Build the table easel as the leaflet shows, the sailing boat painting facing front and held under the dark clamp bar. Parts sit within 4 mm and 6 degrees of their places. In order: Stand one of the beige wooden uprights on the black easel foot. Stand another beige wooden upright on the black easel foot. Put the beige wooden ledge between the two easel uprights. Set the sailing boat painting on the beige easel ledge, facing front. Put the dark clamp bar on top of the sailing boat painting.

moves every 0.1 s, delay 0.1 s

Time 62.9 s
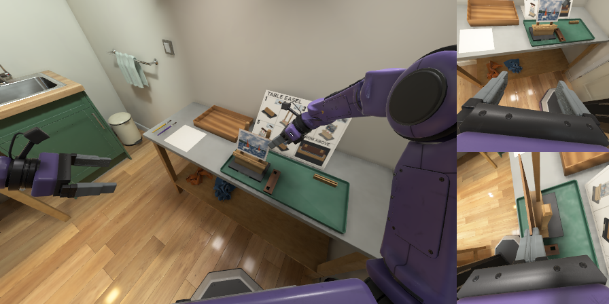C547 R542609362444582515553521582003e558518286 L417587312563565543557499418094e366592217

R504516507
R503517507
R502515505
R501512503
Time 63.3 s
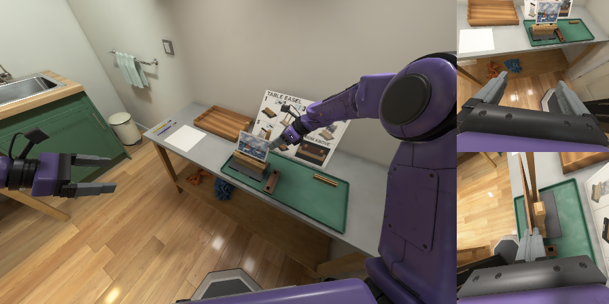C547 R543614364444582514552521583003e559521289 L417587312563565543557499418094e366592217

R501510501
R500509500
R500507500500500501500
hold
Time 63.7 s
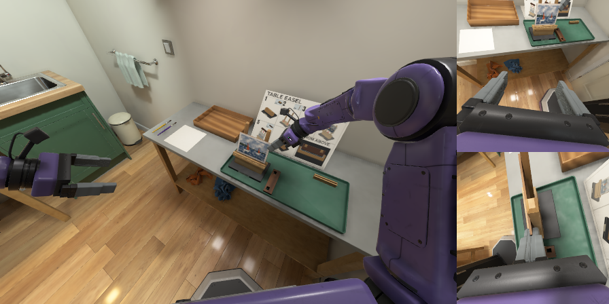C547 R543617365444582515552521583003e560522291 L417587312563565543557499418094e366592217

hold
hold
hold
R500500500500500500517
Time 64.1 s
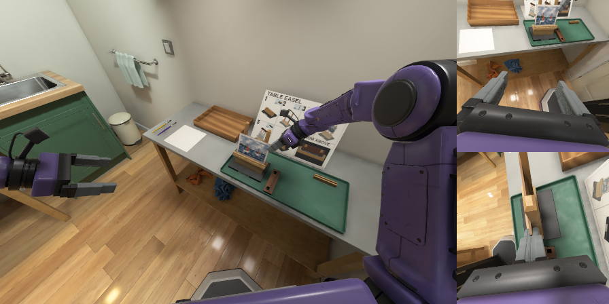C547 R543618365444581515552521583003e560523291 L417587312563565543557499418094e366592217

hold
hold
hold
R504494499
R510484497500499500500
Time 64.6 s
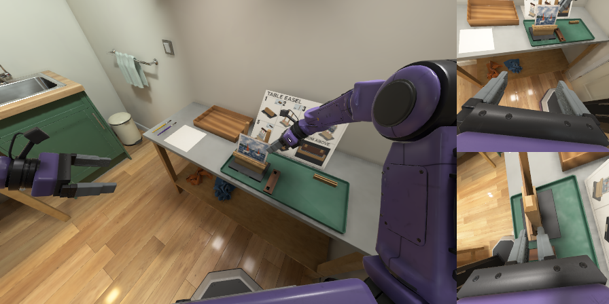C547 R543618365444581514552521583020e560523291 L417587312563565543557499418094e366592217

R514468494501493500500
R514453492503483499500e508488486
R511446490505472499500e510490487
R507449488506465499500
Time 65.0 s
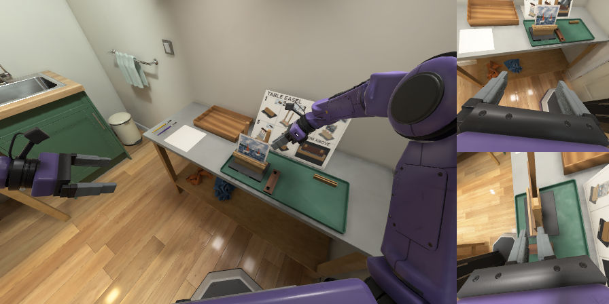C547 R547606363443581509541519589020e563519287 L417587312563565543557499418094e365592217

R503464485506460499534
R502485481506458499500
R502509478506457498500
R502531476506458499500
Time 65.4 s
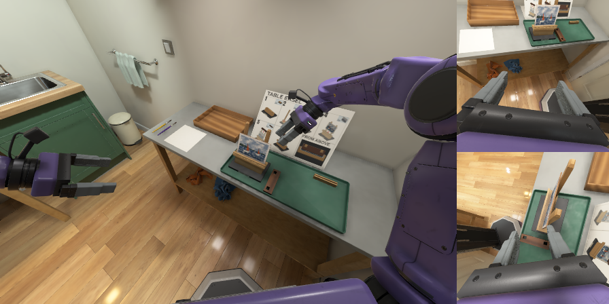C547 R548598358444582490501512599054e566519287 L417587312563565543557499418094e366592217

R502547477506458499500
R502555479506458499500e493522523
R502559481507458499500e489524525
R503560484507458499500
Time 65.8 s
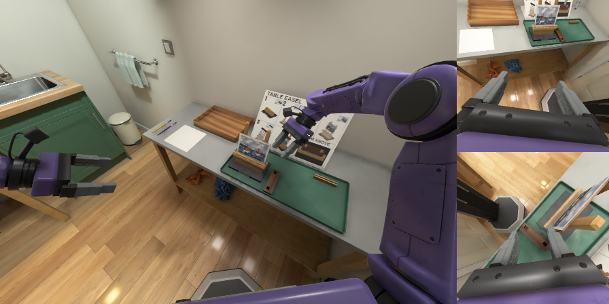C547 R548614351453584473458506590054e565525293 L417587312563565543557499418094e365592217

R503560486507459499500
R503557489506461499500
R503551491506466499500
R503541493505472499500
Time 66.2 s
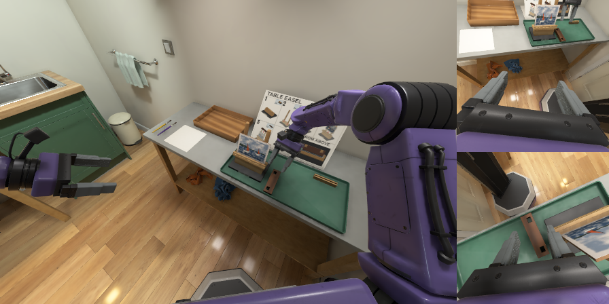C547 R549631347468587462425501566054e562534300 L417587312563565543557499418094e366592217

R502528495504481499500
R502516497502489499500
R501507499
hold
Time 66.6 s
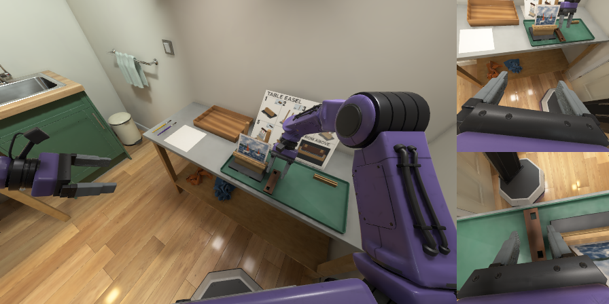C547 R550639346475588460415500552054e560537303 L417587312563565543557499418094e366592217

hold
hold
R500512499
R499523499
R499533498
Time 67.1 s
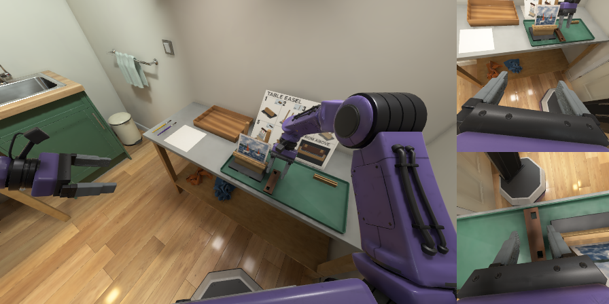C547 R550640346476588460414500552054e560539304 L417587312563565543557499418094e366592217

R500534499
R500531499
R500526500
R500517500
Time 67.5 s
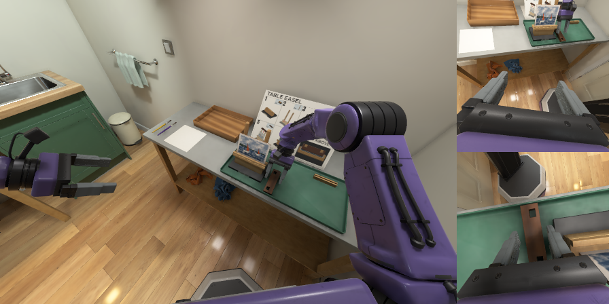C547 R550650345476588460414500552054e559545307 L417587312563565543557499418094e366592217

R500510500
hold
R500501500501500500460
R500500500500500500460
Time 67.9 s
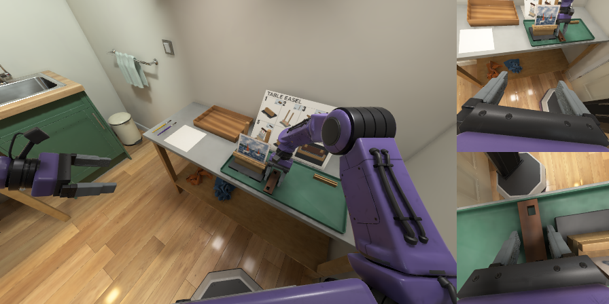C547 R550654346476588460414500552054e559547307 L417587312563565543557499418094e366592217

R500500500500500500460
R500500500500500500490
R500500500500500500490
R500500500500500500490
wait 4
R500486500
R499472499500501500500
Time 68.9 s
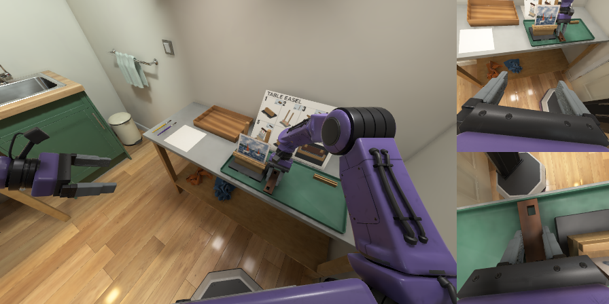C547 R549654346476588460414500552037e559546307 L417587312563565543557499418094e366592217

R494453495499507500500
R487442491498516499500e497457476
R478437486496526499500e495452469
R472438486495535499500e494452465
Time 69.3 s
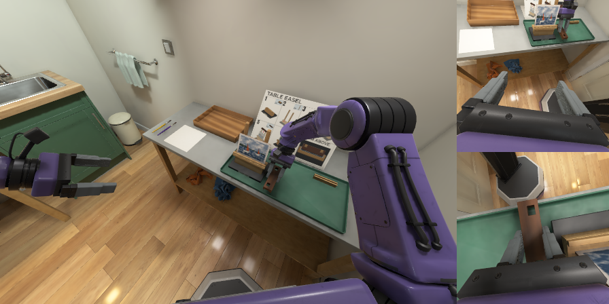C547 R547640344473588462419501559037e559534301 L417587312563565543557499418094e365592217

R468439491494540499500e494457465
R468440500493543499500e495463466
R469439510493544499500e494469469
R470439519493544500500e493475472
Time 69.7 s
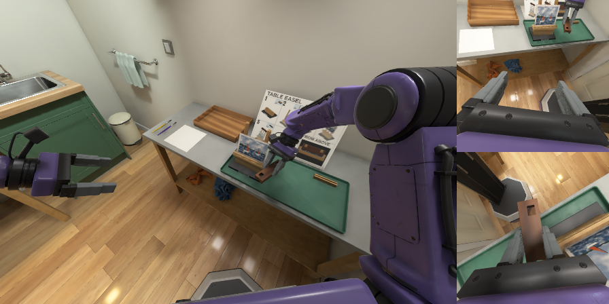C547 R538622342460587471450506586037e557522290 L417587312563565543557499418094e366592217

R472440527493544500500
R474443532493544500500
R477447539493544499500
R481452544494543499500
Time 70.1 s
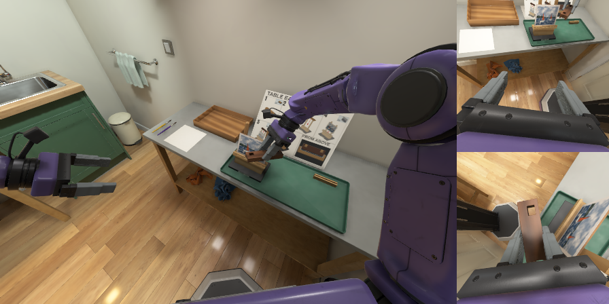C547 R530604350451586486494513599037e554516284 L417587312563565543557499418094e366592217

R486460550494542499500
R491468552495539499500
R495477547496533500500
R498485538497526500500
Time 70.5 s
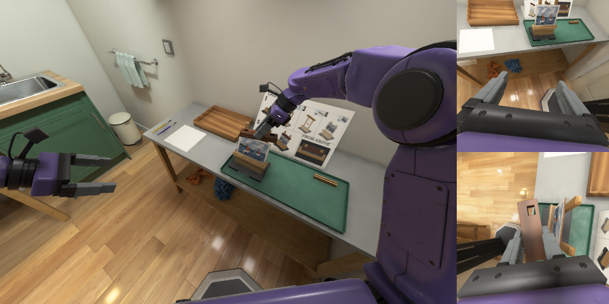C547 R526591365449586502536519591037e550518285 L417587312563565543557499418094e366592217

R500492525
R500496513
R500498505500503500500
hold
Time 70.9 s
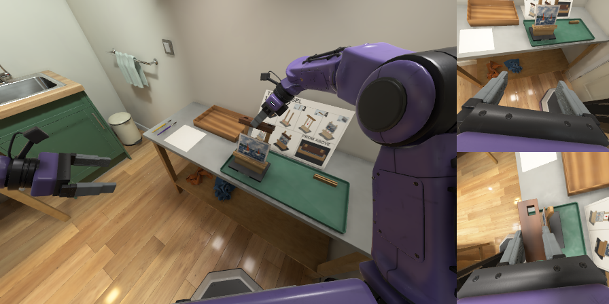C547 R525589373450586509552521583037e550519287 L417587312563565543557499418094e366592217

hold
hold
R505504507
R508507514500500499500
R512510520
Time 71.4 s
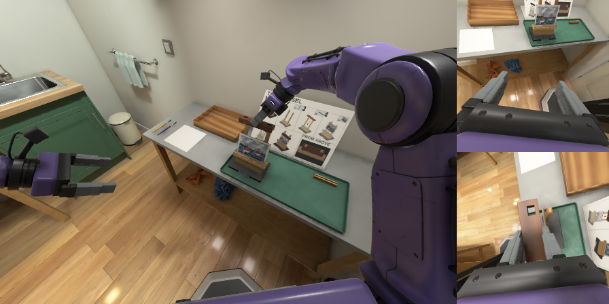C547 R526589374450586510552521583037e550520288 L417587312563565543557499418094e366592217

R512512522e503518520
R510512517
R506512511
R503512504
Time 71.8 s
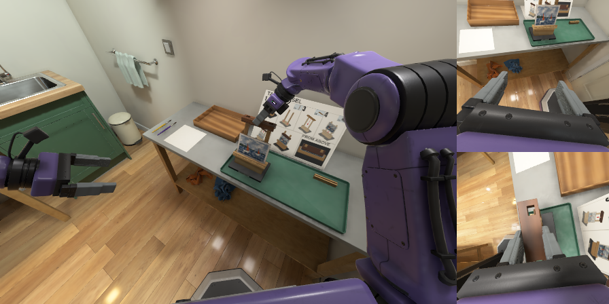C547 R529592380451587509552521583037e551525293 L417587312563565543557499418094e365592217

R501512501
R500511499
R499512498
R498516497
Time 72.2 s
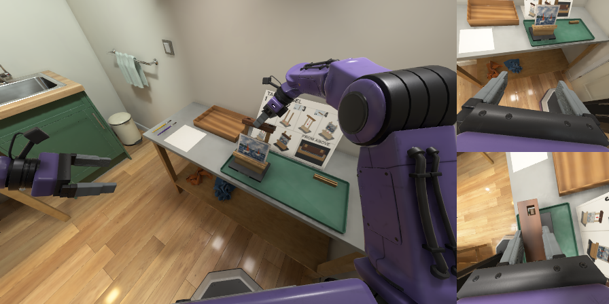C547 R529596380451587510552520583037e551526294 L417587312563565543557499418094e366592217

R498521496
R498524496
R498526496
R498524496500501499500
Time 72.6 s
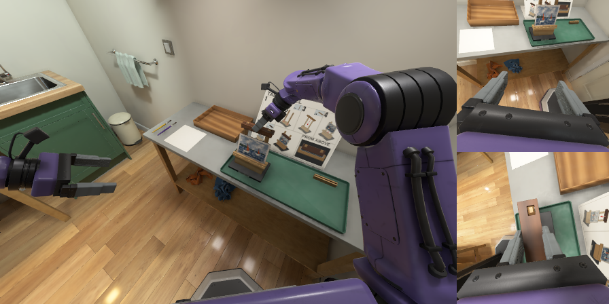C547 R529602379451587509552521583037e550527295 L417587312563565543557499418094e366592217

R498522496
R499518497
R499514498500500500500
R500510499
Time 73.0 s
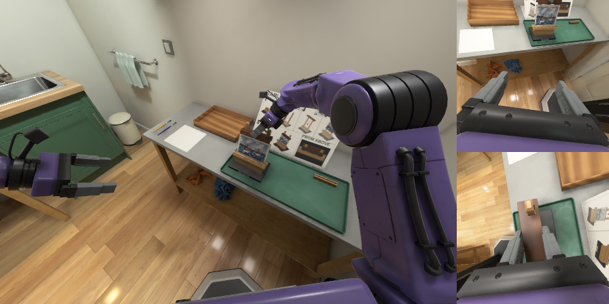C547 R528609378452587510553520582037e550528296 L417587312563565543557499418094e366592217

hold
hold
hold
R501502500499500499514
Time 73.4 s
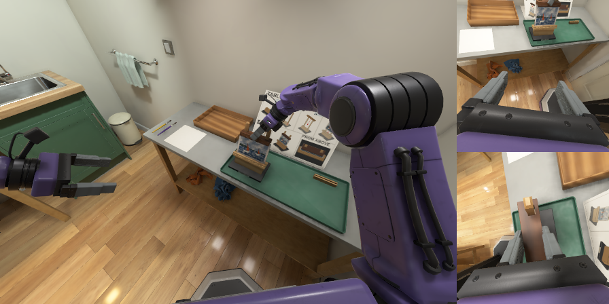C547 R528610378451587510553521582037e550529296 L417587312563565543557499418094e366592217

hold
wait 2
R501501500500500499500
hold
R500497500
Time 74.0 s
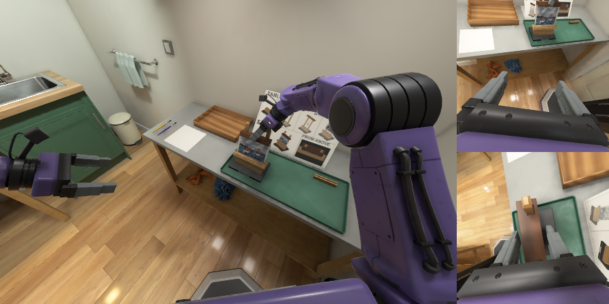C547 R528611378451587509553521582051e550529296 L417587312563565543557499418094e365592217

R501488501
R503477503
R512464505
R522457503e511490492
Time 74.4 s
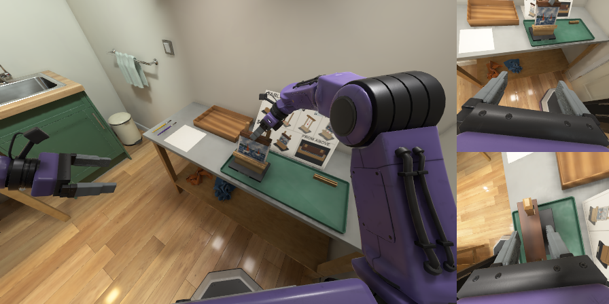C547 R529607379452587510553520582051e550528295 L417587312563565543557499418094e366592217

R537459497e517487490
R550468490500500500540e522486489
R559478485500500500540e527486488
R563486483500500500540e529488489
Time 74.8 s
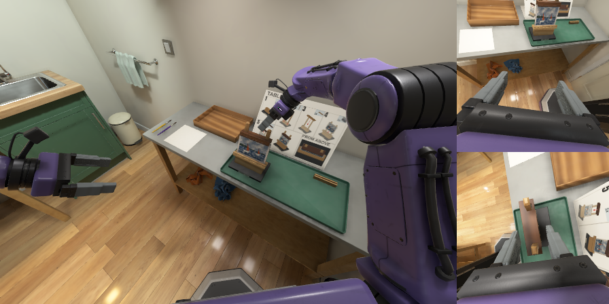C547 R540595378452587510553520582069e556523292 L417587312563565543557499418094e366592217

R561490482499500500510e528491490
R556492483
R545494486
R534495490
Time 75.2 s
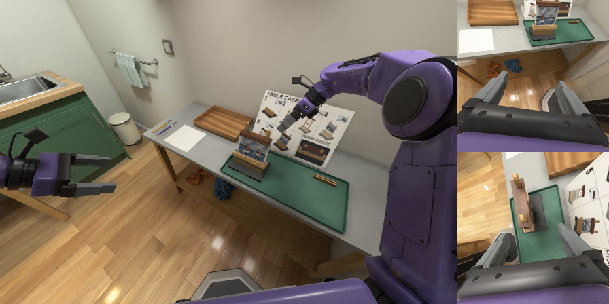C547 R558592372451587510553521582094e564520288 L417587312563565543557499418094e365592217

R521497494
hold
hold
hold
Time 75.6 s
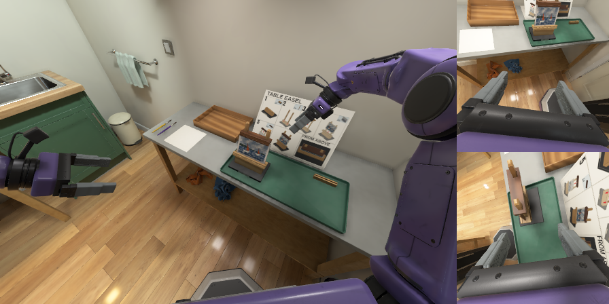C547 R564591370451587509553521582094e567520288 L417587312563565543557499418094e365592217

hold
hold
hold
hold
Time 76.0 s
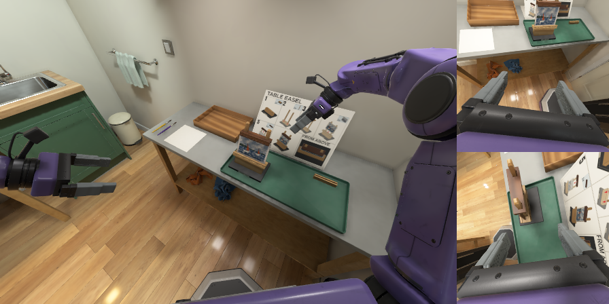C547 R565591370452587509553521582094e567520288 L417587312563565543557499418094e366592217

hold
R500500499
hold
hold
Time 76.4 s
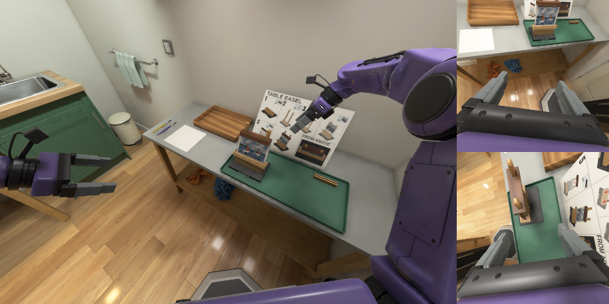C547 R565591370452587509553521582094e567520288 L417587312563565543557499418094e366592217

done
